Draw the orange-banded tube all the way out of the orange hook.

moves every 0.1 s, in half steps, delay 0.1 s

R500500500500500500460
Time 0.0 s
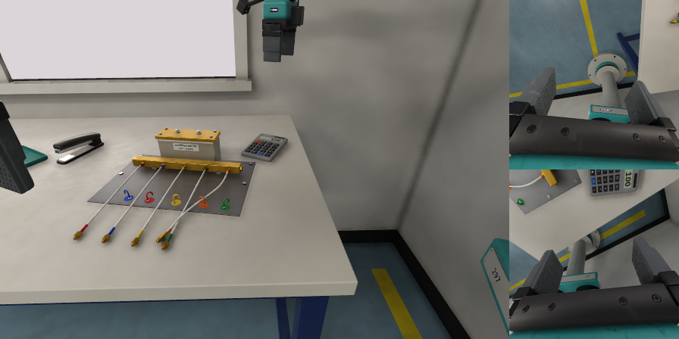C531 R513527419499600500538500592094 L450531277500600500539500592094

R491506492500508500460
R479514479499520498460
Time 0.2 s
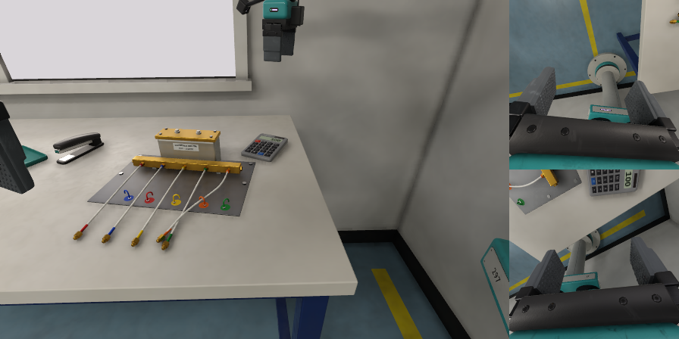C531 R513527419499600500539500592084 L450531278500600500539500592094

R463524461499536496460
R451534446499550496460
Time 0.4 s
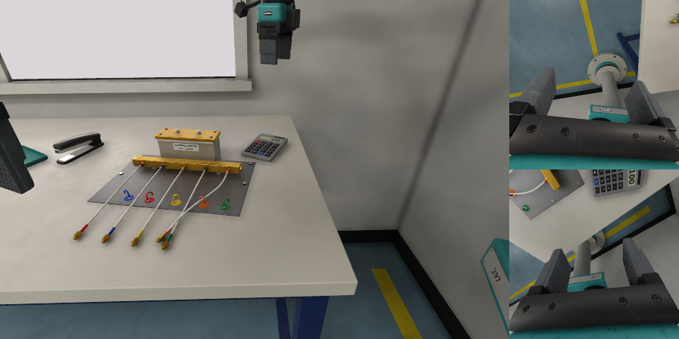C531 R510529416500600500547500588066 L450531277500600500539500592094

R439546433497560497460
R435554427497568497500
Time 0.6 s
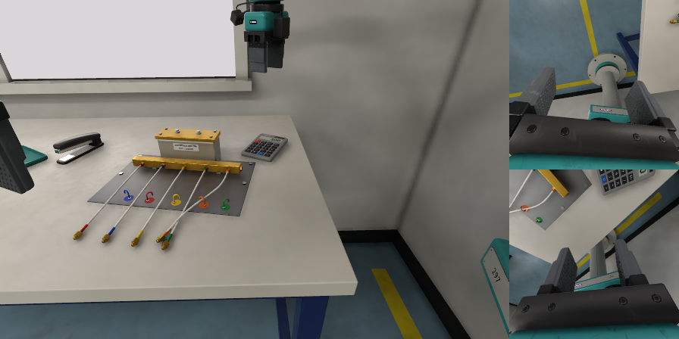C531 R504533409501600499565500576048 L450531277500600500539500592094

R431564422494574495500
R430570425495576497500
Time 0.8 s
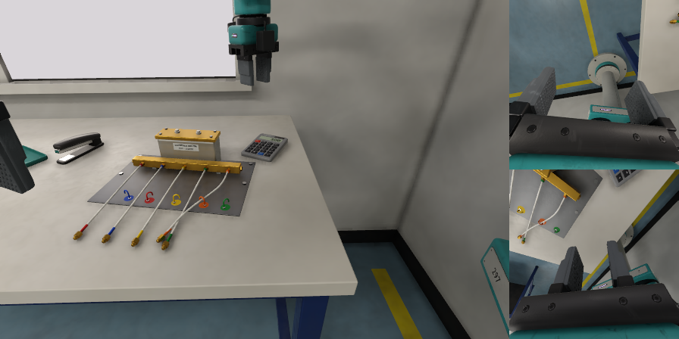C531 R497540401502600497583500557030 L450531277500600500539500592094

R434574430496574499500
R439578434494574500500
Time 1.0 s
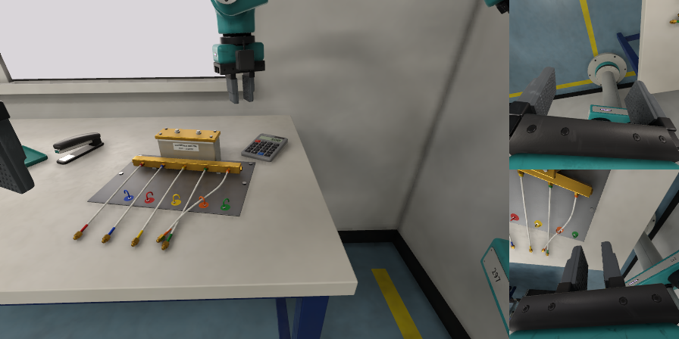C531 R490547393502600494595500532022 L450531277500600500539500592094

R442590438494576500500
R448598444494576502500
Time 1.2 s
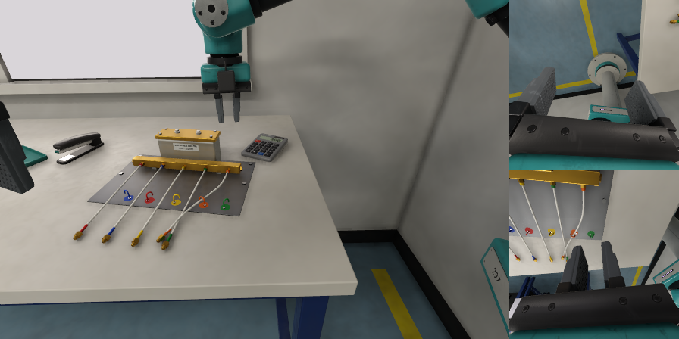C531 R483556386500600491600500504022 L450531277500600500539500592094

R460594457494568502500
R473584470494558502500
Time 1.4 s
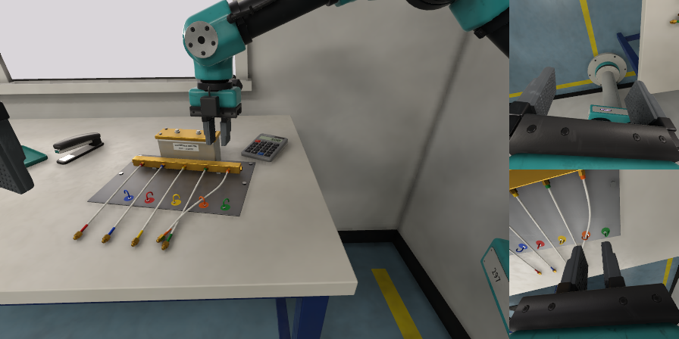C531 R478567380498599489597500477022 L450531277500600500539500592094

R482568482497546503500
R489550491499532502500
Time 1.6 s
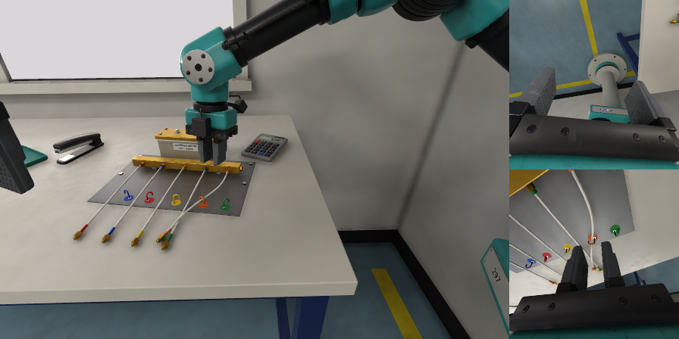C531 R475575377495599488591499457022 L450531277500600500539500592094

R494530495499520502500
R498512499
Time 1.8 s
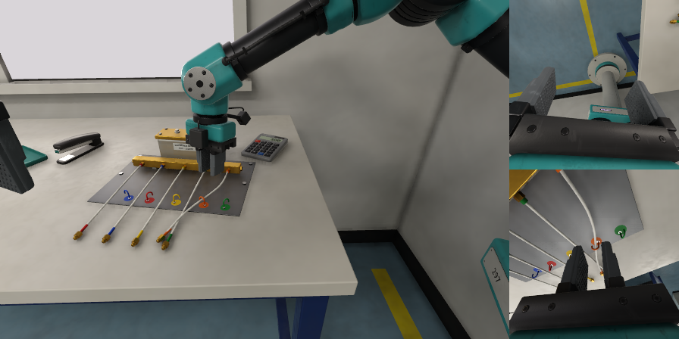C531 R474580376493599488586500448022 L450531277500600500539500592094

hold
hold
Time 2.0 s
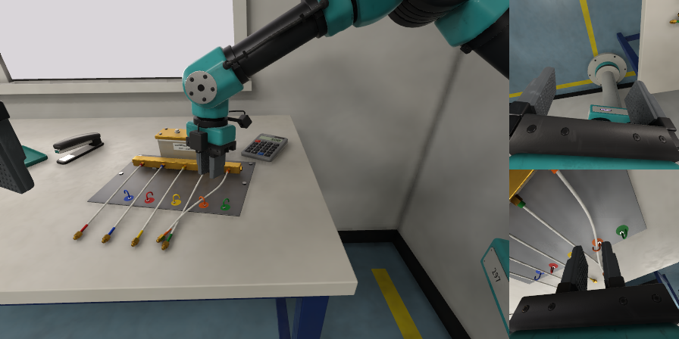C531 R474581376492599488585500447022 L450531277500600500539500592094

R502502499
R501520498500502500500
R499538496
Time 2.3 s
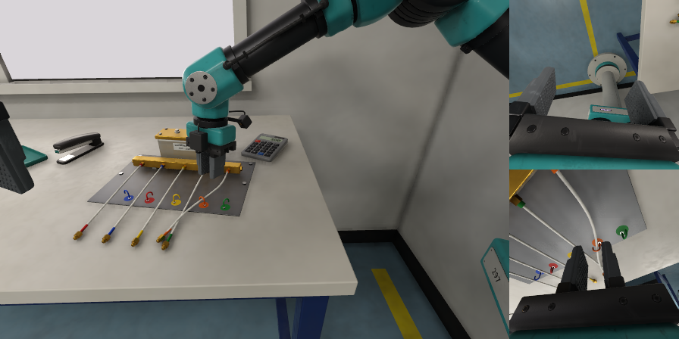C531 R474581376492599488584500446022 L450531277500600500539500592094

R498548494
R499546496500502500500
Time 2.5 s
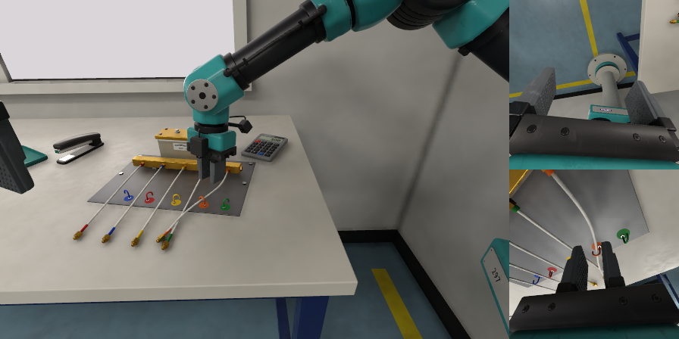C531 R474585376492599488584500446022 L450531277500600500539500592094

R499538498
R499528498
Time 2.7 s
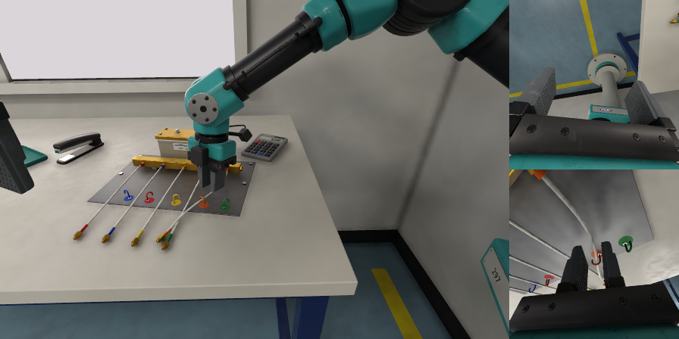C531 R474590375492599488584500445022 L450531277500600500539500592094

R500514500
hold
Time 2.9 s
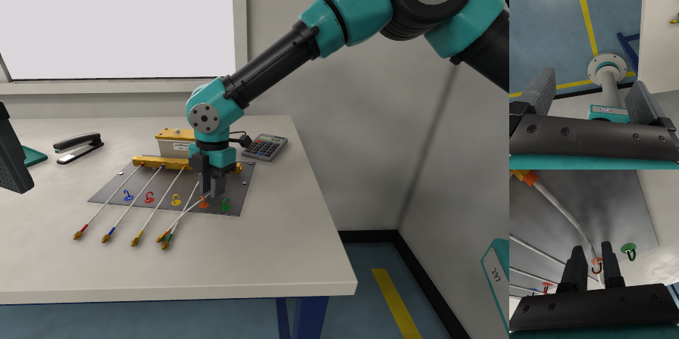C531 R474593375492599488584500445022 L450531277500600500539500592094

hold
hold
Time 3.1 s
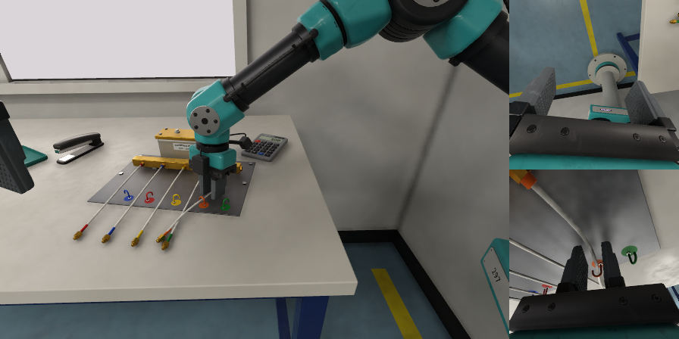C531 R474594375492599488584500445022 L450531277500600500539500592094

R500498500500500500478
hold
hold
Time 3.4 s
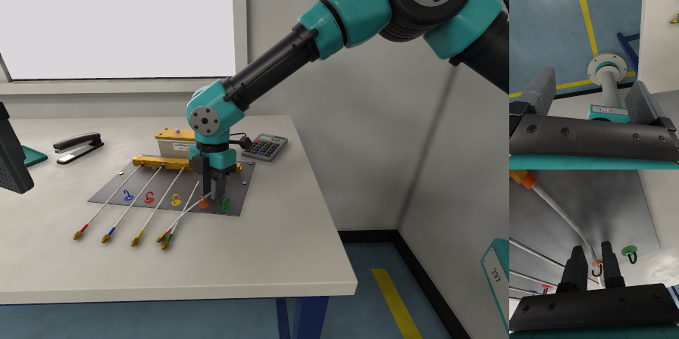C531 R474594375492599488584500445020 L450531277500600500539500592094

hold
hold
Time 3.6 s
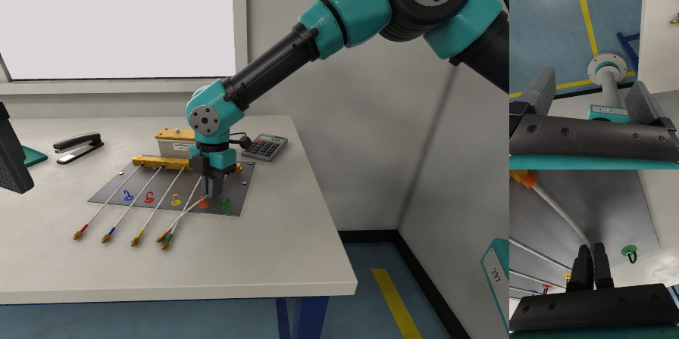C531 R474594375492599488584500445004 L450531277500600500539500592094

hold
R500502500505500496500
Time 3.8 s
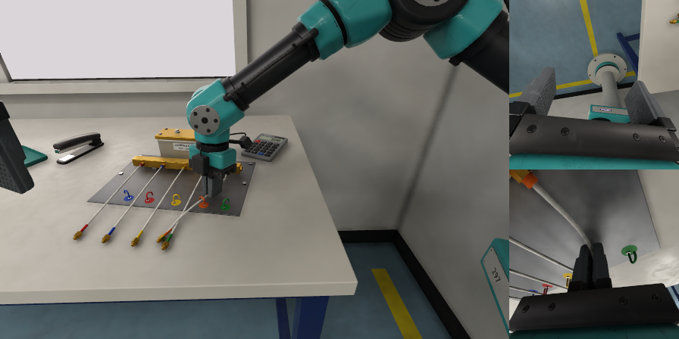C531 R474594375492599488584500445003 L450531277500600500539500592094

R500506500514500492500
R500508500518500489500
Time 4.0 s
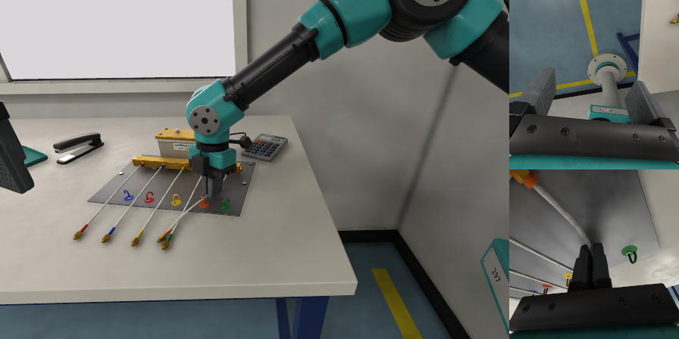C531 R474594375494599491584500445003 L450531277500600500539500592094

R498508501514500490500
R492506502508500493500
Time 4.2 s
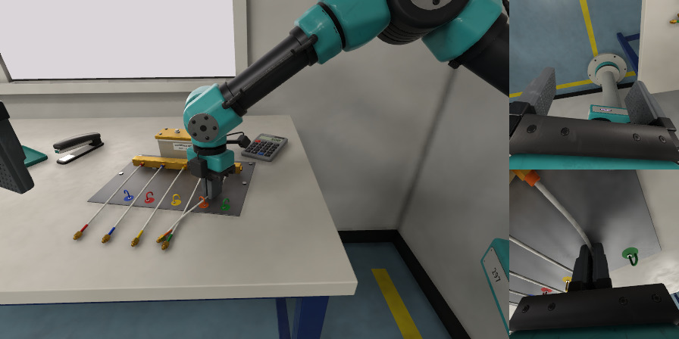C531 R474595376498600497584500445003 L450531278500600500539500592094

R487502504
R485500504
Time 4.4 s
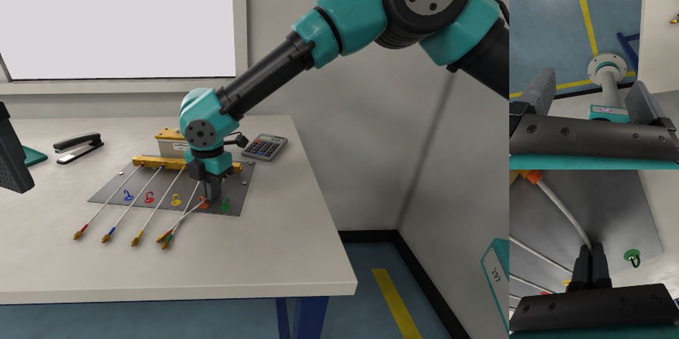C531 R473595376500600500584500445003 L450531278500600500539500592094

R485500506497500503500
R487496504492500507500
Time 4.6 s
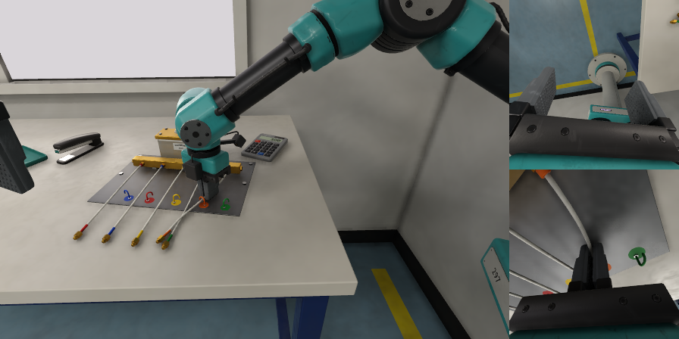C531 R471595376500600500584500445003 L450531277500600500539500592094

R492492502482500511500
R496492499481500512500
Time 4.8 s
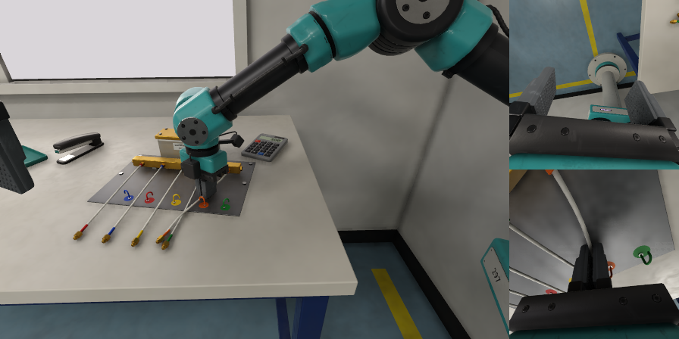C531 R470595377498600497584500445003 L450531277500600500539500592094

R498494499490500507500
R498498501497500503500
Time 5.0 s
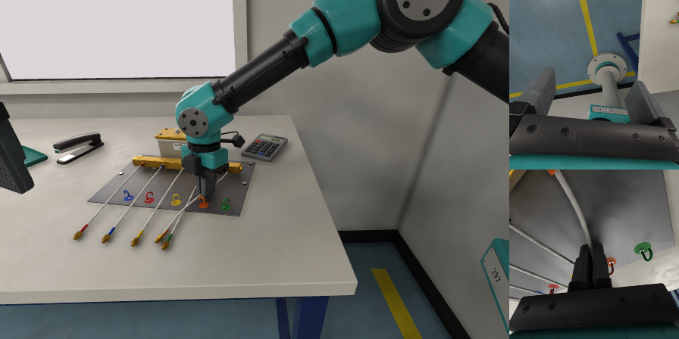C531 R470594377494599490583500445003 L450531277500600500539500592094

hold
hold
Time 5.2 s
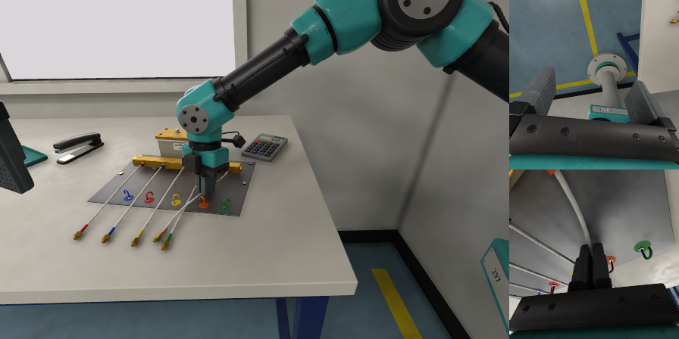C531 R469594377492599488583500445003 L450531277500600500539500592094

hold
R499494498488500508500
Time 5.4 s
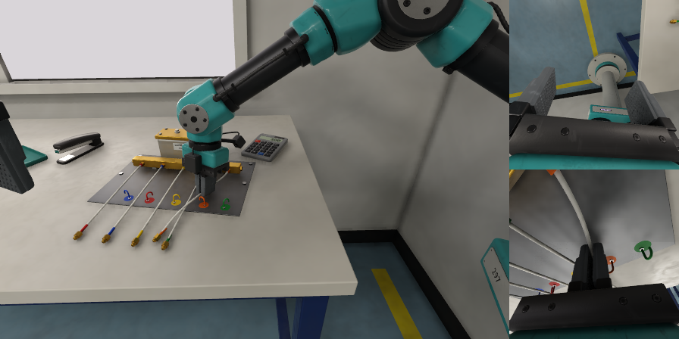C531 R469594377492599488583500445003 L450531277500600500539500592094

R499486498475498516500
R501484498474496518500
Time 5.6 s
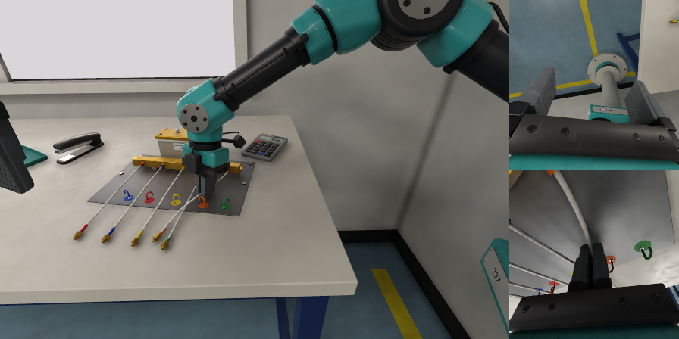C531 R470594377491598485583500445003 L450531277500600500539500592094

R503488497481492512500
R510492493489484505500
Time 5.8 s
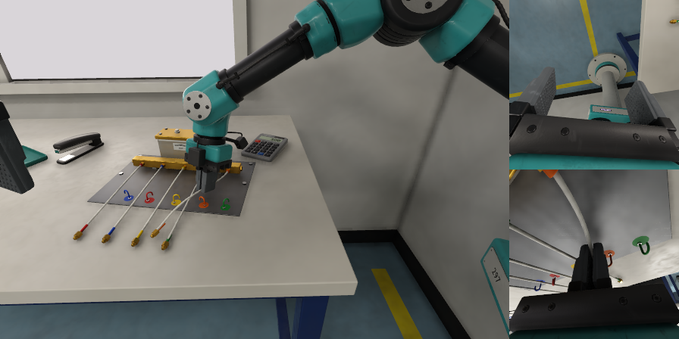C531 R470592377484596476584500446003 L450531277500600500539500592094

R516496491495476504500
R520498490499470502500
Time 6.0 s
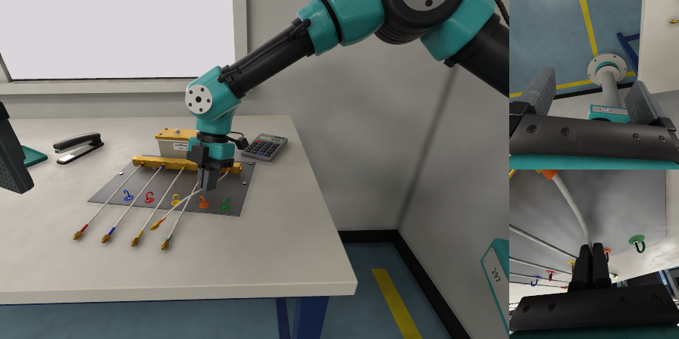C531 R471591376484594471587500450003 L450531277500600500539500592094

R524500491500468500500
R527500492499466498500
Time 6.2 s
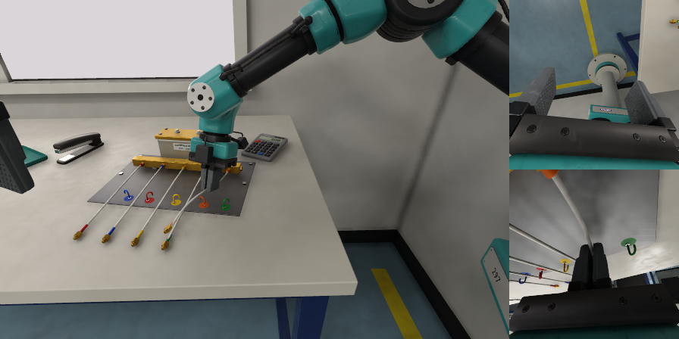C531 R473591375486594469592501460003 L450531277500600500539500592094

R527500492498466499500
R526500495498464501500
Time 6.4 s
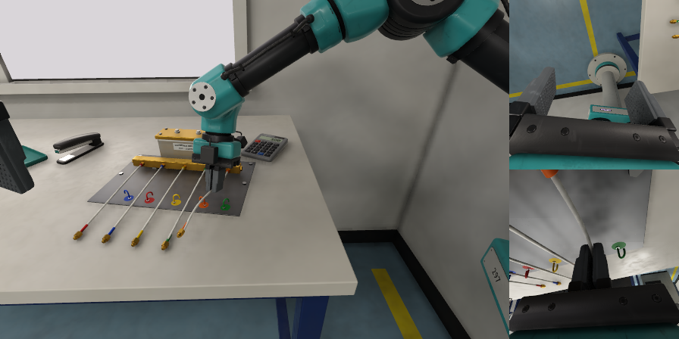C531 R476591374490594468596500471003 L450531277500600500539500592094

R528500496500464500500
R529500500500464500500
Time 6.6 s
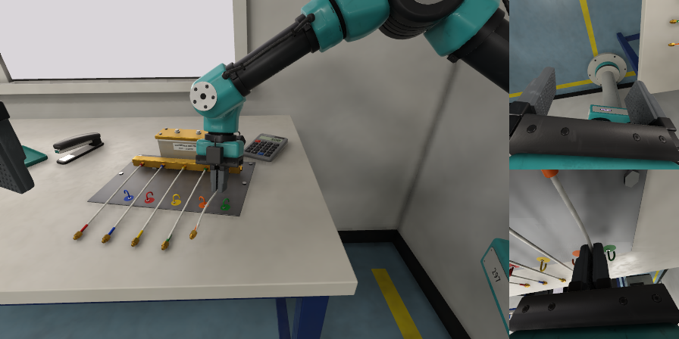C531 R479591374494594466599500484003 L450531278500600500539500592094

R527500500500466500500
R521506500508474500500
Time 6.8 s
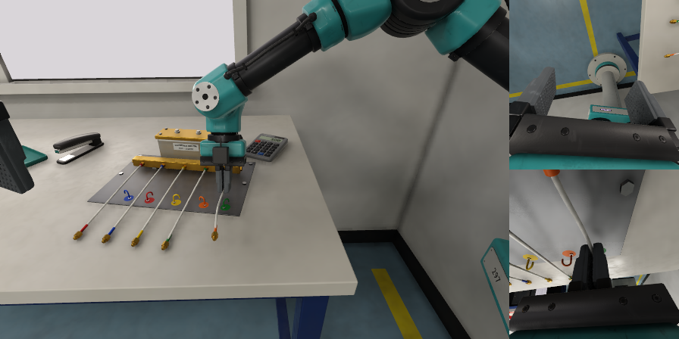C531 R482591374498594466600501497003 L450531277500600500539500592094

R513510500518486499500
R506516500527494500500
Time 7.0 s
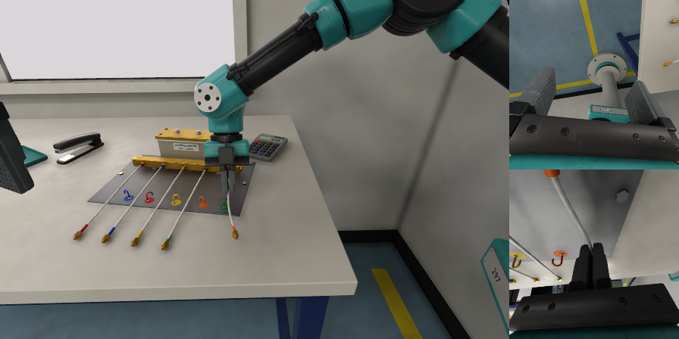C531 R484591374502595468600501507003 L450531277500600500539500592094

R502516499530498502500
R500510500520500503500
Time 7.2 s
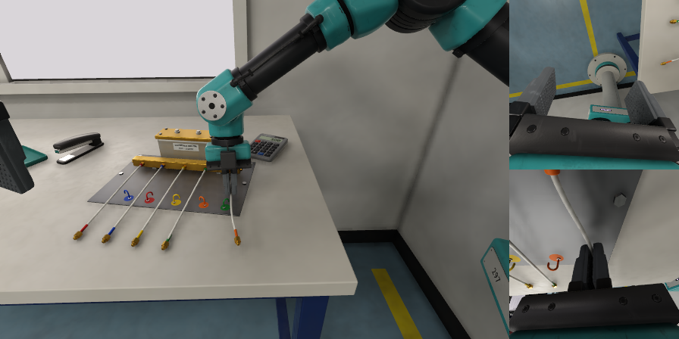C531 R485593374502597478600500510003 L450531277500600500539500592094

hold
hold
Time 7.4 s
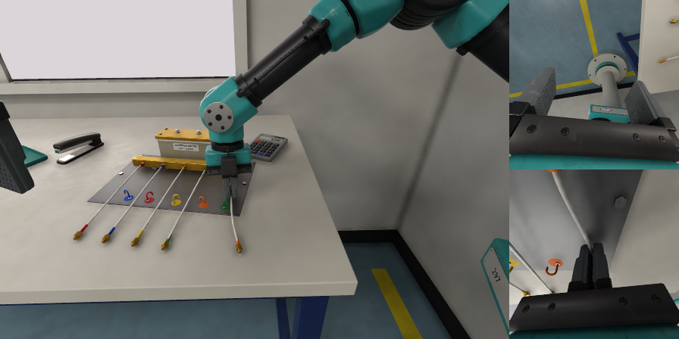C531 R485594374501599486599500510003 L450531278500600500539500592094

hold
R500500500500500500525
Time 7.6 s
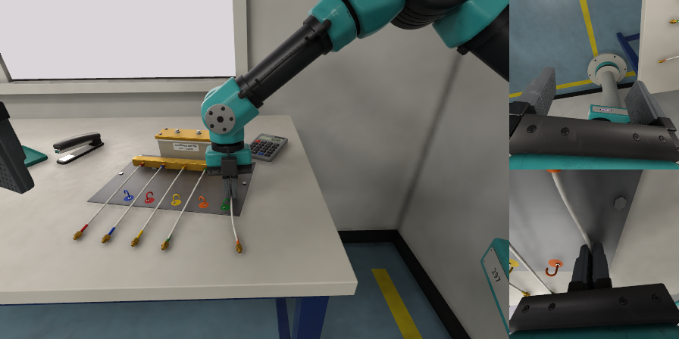C531 R485594374501599486600500510003 L450531278500600500539500592094

hold
hold
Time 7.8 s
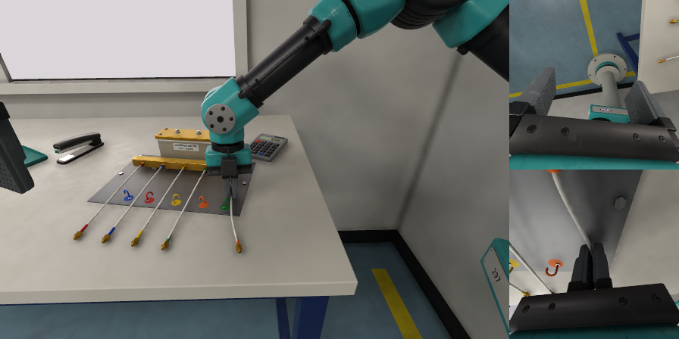C531 R485594374501599486599500510008 L450531278500600500539500592094

hold
R500500500
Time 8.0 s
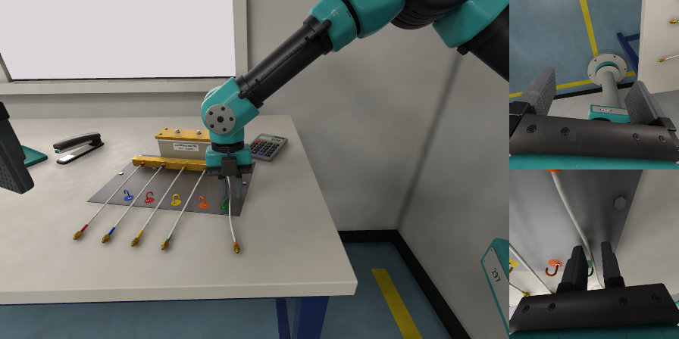C531 R485594374501599486599500510026 L450531277500600500539500592094

hold
R500490500
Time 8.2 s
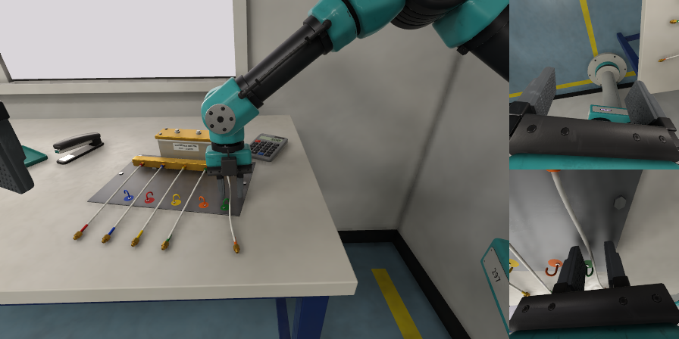C531 R485594374501599486599500510028 L450531277500600500539500592094

R500472500
R500446500
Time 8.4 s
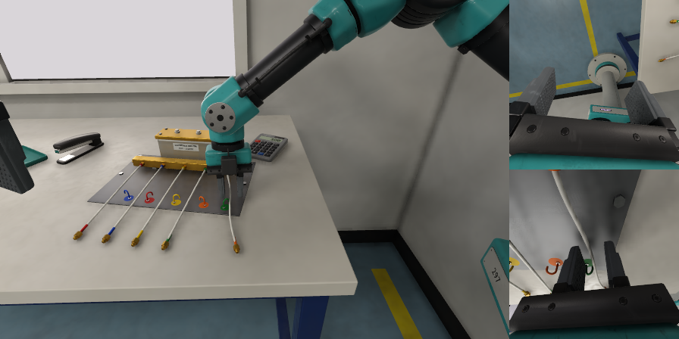C531 R485593374501599486599500510028 L450531277500600500539500592094

R498420501
R498404499
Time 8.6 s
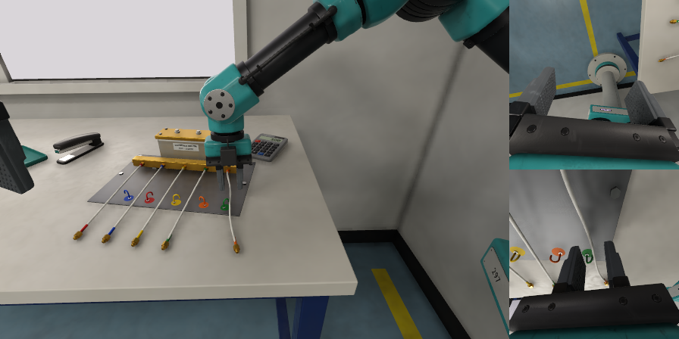C531 R485586374501599486600500510028 L450531278500600500539500592094

R500404500
R500412500
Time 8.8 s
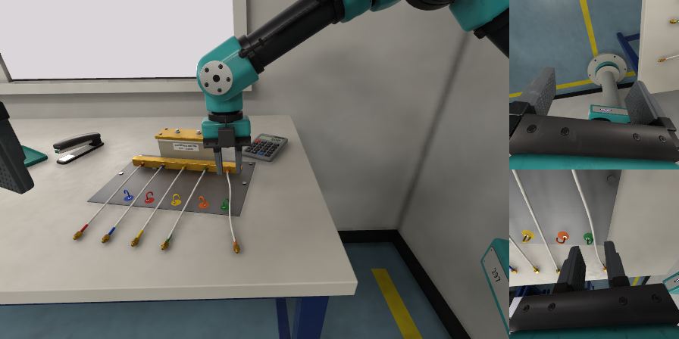C531 R484575374501599486600500510028 L450531277500600500539500592094

R500428500
R500454500
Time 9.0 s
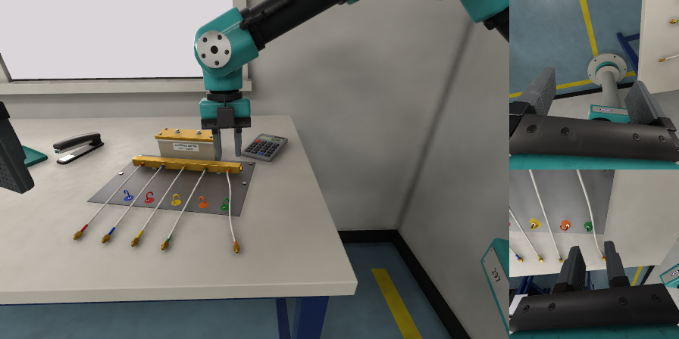C531 R485566374501599486599500510028 L450531277500600500539500592094

R500478500
hold
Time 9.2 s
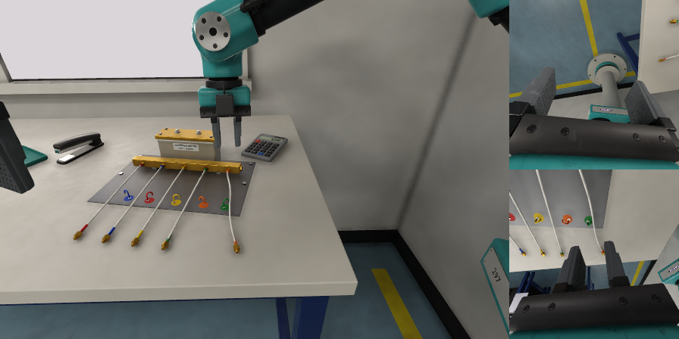C531 R485562374501599486600500510028 L450531277500600500539500592094

hold
hold
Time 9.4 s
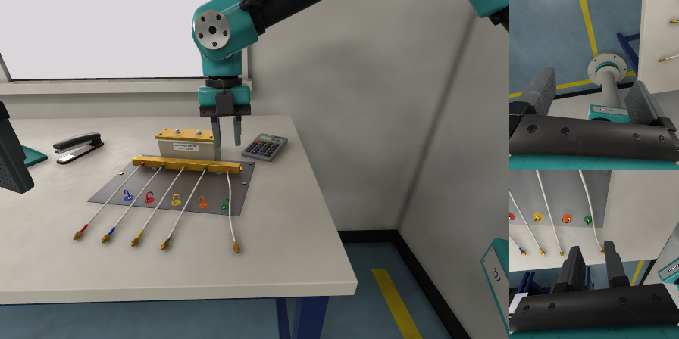C531 R485561374501599486599500510028 L450531277500600500539500592094

hold
hold
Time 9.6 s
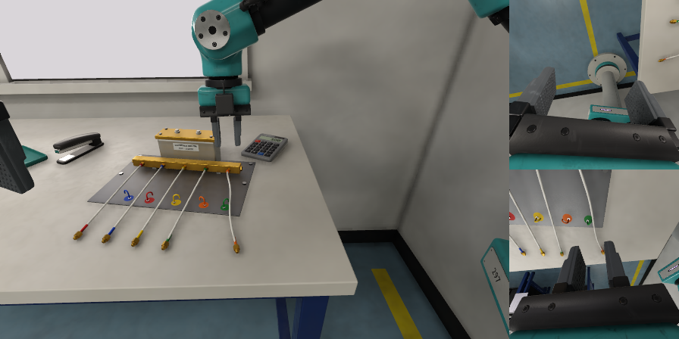C531 R485562374501599486599500510028 L450531278500600500539500592094

hold
hold
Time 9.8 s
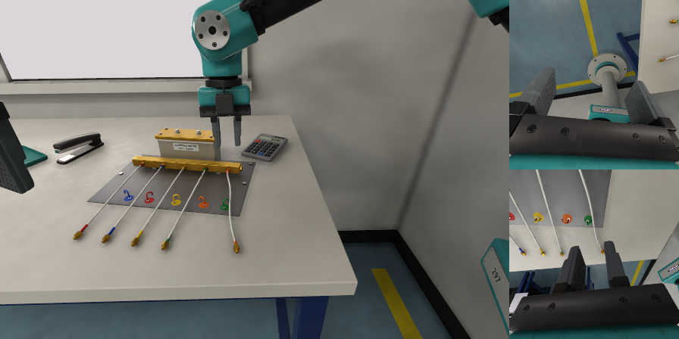C531 R485562374501599486599500510028 L450531277500600500539500592094

hold
hold
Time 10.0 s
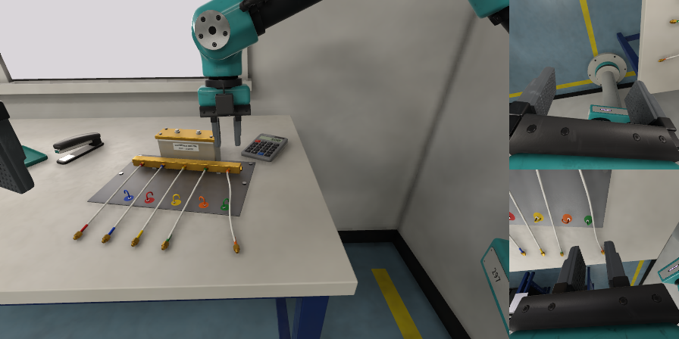C531 R485562374501599486599500510028 L450531277500600500539500592094

done
